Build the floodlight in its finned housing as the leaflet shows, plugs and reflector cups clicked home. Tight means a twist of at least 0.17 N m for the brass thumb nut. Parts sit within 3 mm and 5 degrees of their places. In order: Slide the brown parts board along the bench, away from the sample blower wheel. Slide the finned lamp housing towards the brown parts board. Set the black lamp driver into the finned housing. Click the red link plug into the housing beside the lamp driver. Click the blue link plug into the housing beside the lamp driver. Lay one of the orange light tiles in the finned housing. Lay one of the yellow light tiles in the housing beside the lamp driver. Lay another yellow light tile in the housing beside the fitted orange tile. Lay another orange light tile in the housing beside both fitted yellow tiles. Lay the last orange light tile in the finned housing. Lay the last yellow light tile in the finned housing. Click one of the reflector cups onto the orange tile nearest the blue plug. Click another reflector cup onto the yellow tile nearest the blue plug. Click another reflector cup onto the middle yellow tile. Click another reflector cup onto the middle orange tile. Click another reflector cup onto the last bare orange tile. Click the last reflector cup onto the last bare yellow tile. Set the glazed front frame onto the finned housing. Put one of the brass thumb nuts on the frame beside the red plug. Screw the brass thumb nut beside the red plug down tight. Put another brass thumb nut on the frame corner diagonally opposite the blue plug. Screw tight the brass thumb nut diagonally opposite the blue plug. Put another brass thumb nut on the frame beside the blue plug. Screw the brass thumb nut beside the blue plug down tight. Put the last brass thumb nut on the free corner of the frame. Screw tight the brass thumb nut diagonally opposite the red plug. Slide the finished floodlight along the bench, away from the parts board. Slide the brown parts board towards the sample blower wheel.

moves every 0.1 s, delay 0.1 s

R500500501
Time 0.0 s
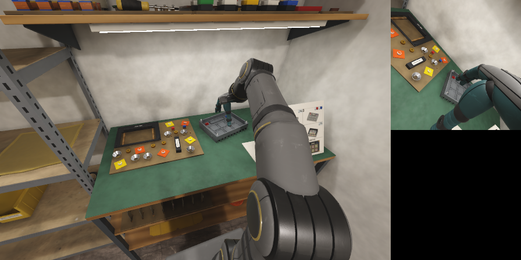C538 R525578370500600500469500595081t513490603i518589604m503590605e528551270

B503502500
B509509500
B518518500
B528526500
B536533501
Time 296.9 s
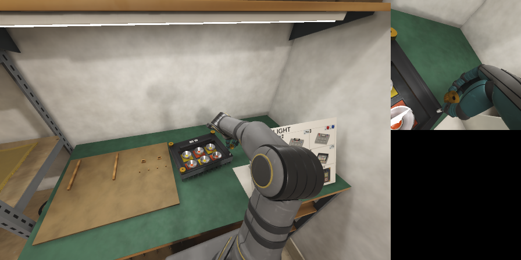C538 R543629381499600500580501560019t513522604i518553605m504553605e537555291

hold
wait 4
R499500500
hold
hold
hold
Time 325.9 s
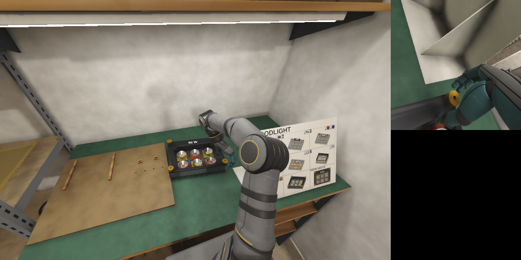C538 R533636366499600500573500431049t511506604i517568605m504568605e539568312

R500489500e493495496
R500483500t500502500e489493494
R500478500e487491493
R500480500e489493494
Re493495496
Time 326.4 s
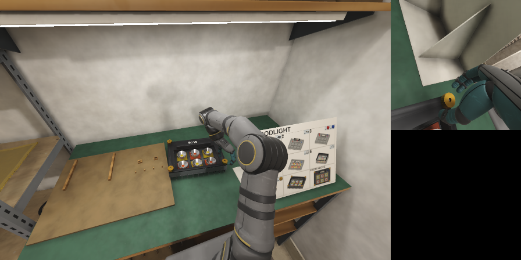C538 R533632366499600499573500431044t513511604i517568605m504568605e537566311

hold
hold
hold
hold
R500501499500493499500t500505500i500495500m500495500
R501503497501484499500
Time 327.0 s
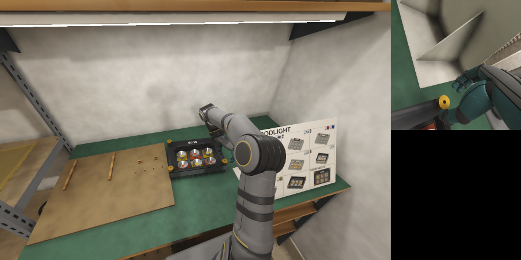C538 R534629366499600500573500431044t513511604i517568605m504568605e535565310

R501506497501473499500i500495500m500495500
R500508498501463500500t500506500i500496500m500499500
R500510500500455500500t502521495i500487497m500494498
R500511500500450500500t500503500i500497500m500498500
R500511500500450500500t500495501i500503501m500500501
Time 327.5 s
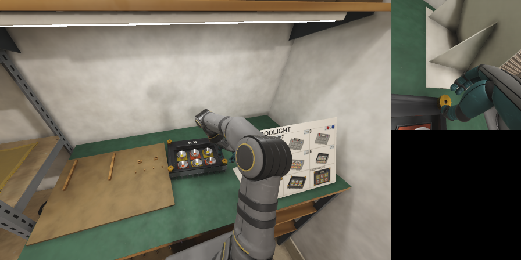C538 R534631366500600501592500461026t513522604i517559605m504562605e534560303

R500511500500453499500i500507501
R499509500500465499500
R500508500500478500500m500501500
hold
R500503500
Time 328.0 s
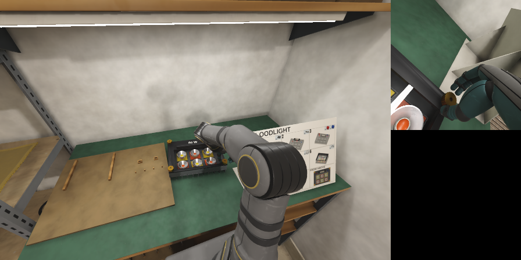C538 R534636366500600501599500517032t513517605i517562605m504562606e531554292

R500501501500499500500
R500501501
hold
hold
hold
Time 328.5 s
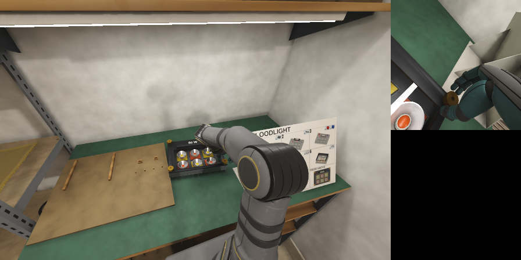C538 R533636366500600500598500520032t513517605i517562605m504562605e531554291

hold
Rt500504500i500498500m500497500
Rt500506500i500496500m500495500
Rt500506500i500496500m500495500
Rt500503500i500496500m500494500
Rt500500499i500496500m500495500
Ri500496500
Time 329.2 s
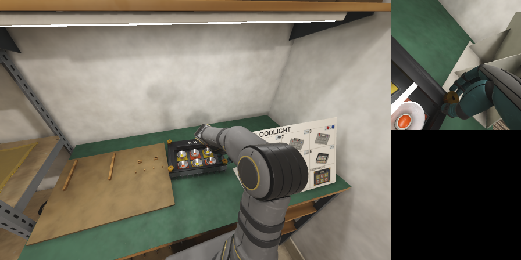C538 R533636366500600500598500520023t513521605i517557605m504555606e531554291

Rt500508498i500497499m500497499
Rt502524493i500489496m500493497
Rt504535485i499481492m500489495
R501499500t504539480i499478490m500487494
Rt505541476i499475487m501485492
Rt505542473i499473486m501484491
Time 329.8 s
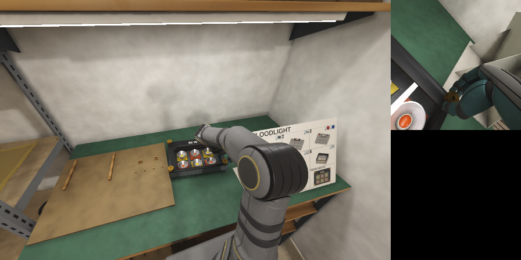C538 R533637366500600500598500520016t514525604i517553604m503553605e531554291

Rt504540476i498476488m501485492
Rt503535481i498480491m501487494
Rt502530486i499483493m502490496
Rt501524490i501487495m502492497
R502499498500502500500t500520492i502489496m502493497
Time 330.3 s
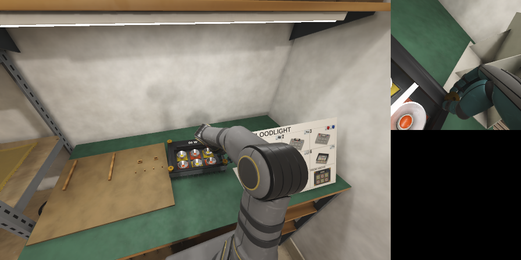C538 R533637366500600501598500520015t514525604i517553604m502553605e531554291

R502499499500511500500t498516494i499492497m501494497
R502499499500521500500t498514495i499494498e508508519
R502499499499529500500t498518494i499491497m501493497
R502499499499534500500t501527489i499485495m501490496
R502499498499536500500t504534484i499481492m501487494
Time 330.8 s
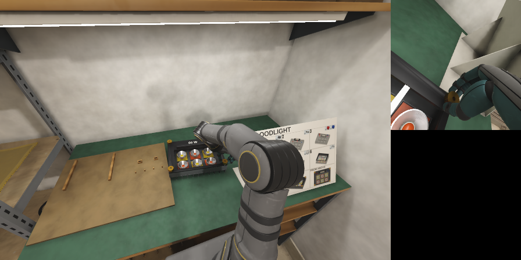C538 R533637366500600501600500500017t511524604i518552604m504554605e533556295

R501499498500536500500t506536482i499482491m500486493
R501499497500536500500t508535483i498484492
R501499497500536499500t509532485i496488494
R501499498499536499500t510530487i495489495m501487495
R501499497499535500500t513527489i497490496m501488495
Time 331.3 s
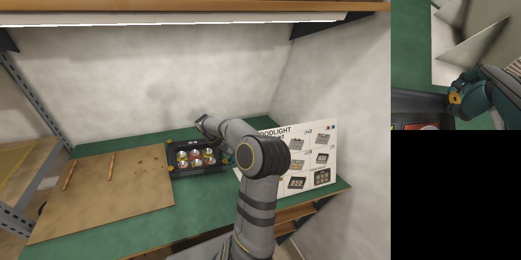C538 R534637366500600501589500454014t505525603i519549603m503555605e534562305

R500499496499526500500t516525491i498492497
Rt518522492i498495498m500490496
Rt519520494i498497499m500491497
Rt520518495i498499500
Rt508517494i499497499m500487495
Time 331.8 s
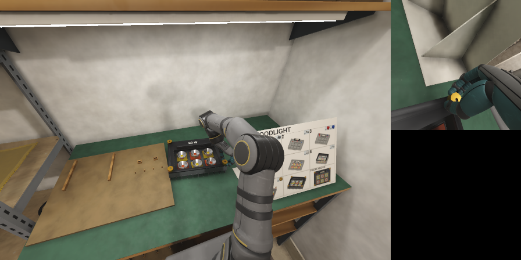C538 R534637366501600500574500432009t517530603i518548603m503556605e534565310

Rt498508497i499496498m501485494
Rt494507497i500495498m501490497
Rt495506498
Rt493497501i500503501m500497499
Rt492480505i500516503m500509500
Rt492469505i501524503m500516500
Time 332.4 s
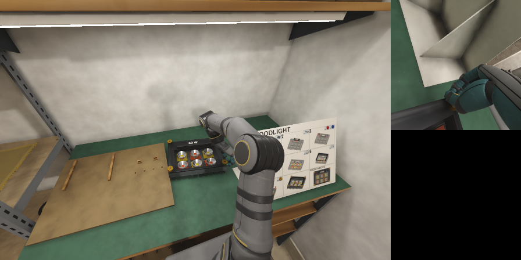C538 R534637365501600500573500432000t521538600i518547603m504555606e534565310

Rt491468503i500523501m500517500
R499499500t495479500i500512500m500510500
Rt498492499
Rt500499500
R500498500t501502500
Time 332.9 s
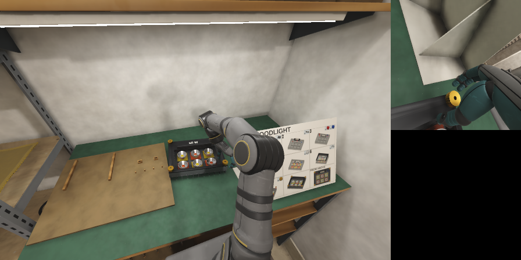C538 R534636365500600500573500432055t512505604i518572606m504572606e535565310

R500491500
R500484500
R500479500
R500479500
R500485500
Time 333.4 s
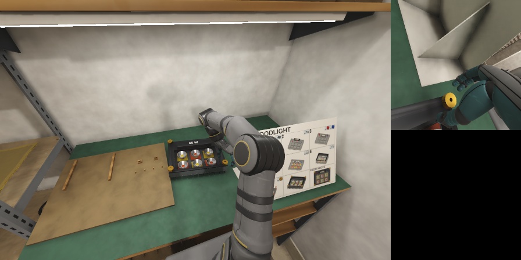C538 R534633365500600500573500432053t513506604i518572606m504572606e534564309

hold
hold
hold
hold
R494492499500498500500t500496500i500504500m500504500e501499498
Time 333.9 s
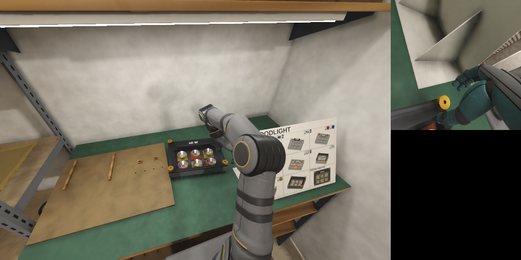C538 R534629365500600500573500432053t513506604i518572606m504572606e534564308

R487485498501494500500t500491500i500509500m500509500
R475484496501485501500t500488500i500512500m500512500
R467488494501476501500
R462493493501469501500
R462496493501465502500
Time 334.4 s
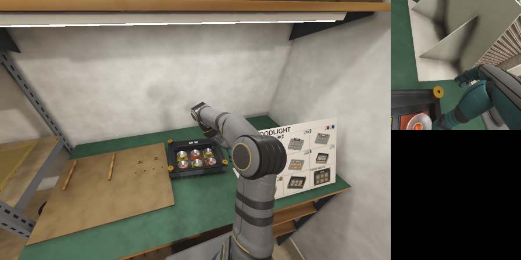C538 R526625364499600501583501445078t513494605i518585606m503584606e532562306

R464498493500464502500
R466498493500464502500
R467499495500464502500
R468499496500464502500
R469500499500464502500e497493484
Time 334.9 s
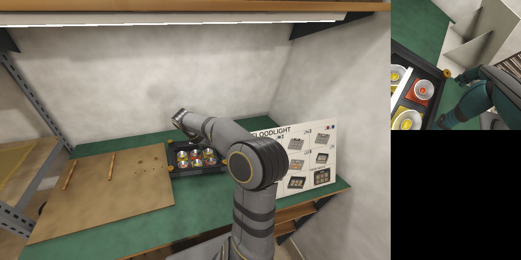C538 R512624362497600501599503490079t513494604i518585606m503585606e528557298

R470500503500464502500
R472501507500465502500
R474501512499465502500
R477501517499464502500
R481501521499464502500
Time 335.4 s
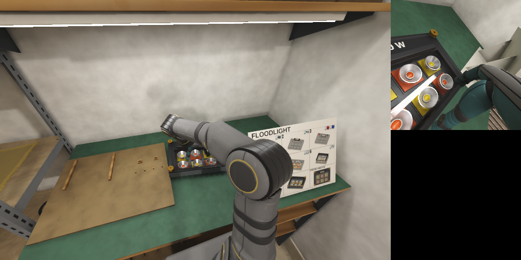C538 R501624363494600498592506538078t513494604i518585606m503585606e527555293

R485501525499464502500
R490501528499464502500
R494501530499464502500
R497501531499464502500
R499501532499464501500e515505512
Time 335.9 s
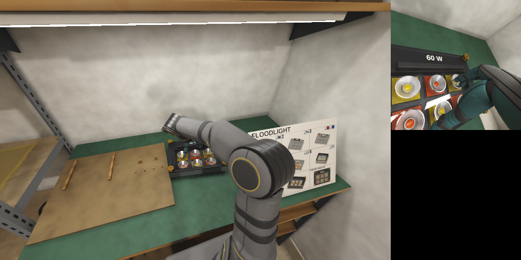C538 R495625373494600493564509577078t513494604i518585606m503585606e528555293

R501501534499464501500
R503502535499465501500
R503503537499465501500
R503504539499464501500
R503506540498465500500
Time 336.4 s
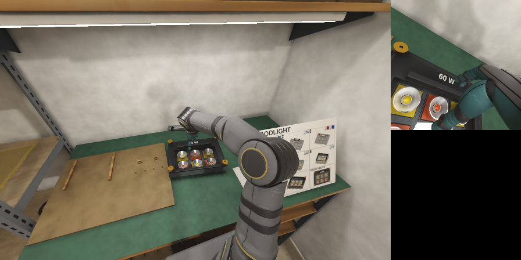C538 R495626386498599488521512597078t513494604i518585606m503585606e534558300

R504510536499470500500
R503514530499477500500
R503512519500486500500
hold
R501503504
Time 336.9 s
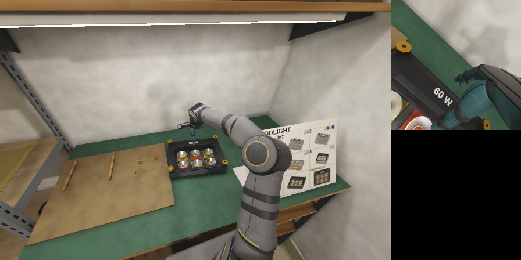C538 R497630398502599486487514598078t513494604i518585606m503585606e541568312

hold
hold
hold
R500505500t500501500m500499500
R499511500500499500500t500505501
R499517500t500516502i499493502m500495500
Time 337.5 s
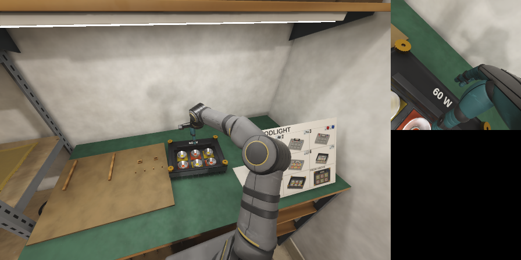C538 R497630399502599487486513598078t513494605i518585606m503585606e541569313

R499521500t500501500i499499500m500501500e503507506
R499520500t500509501i499495501m500497500
R500517500t500492499i500503499m500502500
hold
Rt500492498
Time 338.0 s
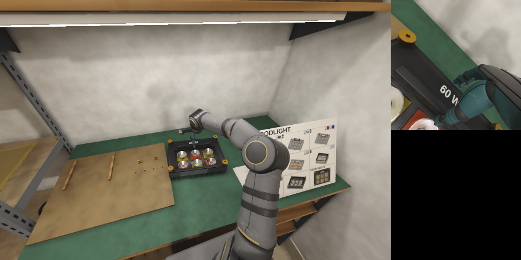C538 R496637399502599487485514598067t513502606i517581607m504582606e542570314

Rt500497499
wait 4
R501500500
hold
hold
Rt500505500i500496500m500496500
hold
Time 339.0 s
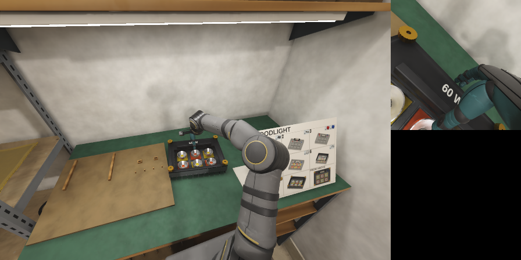C538 R497639399502599487485513598076t513495605i517584606m504584606e542571315

Rm500496500
Rt500504500i500497500m500496500
Rt500505500m500496500
Ri500497500m500496500
Rt500505500i500497500m500495500
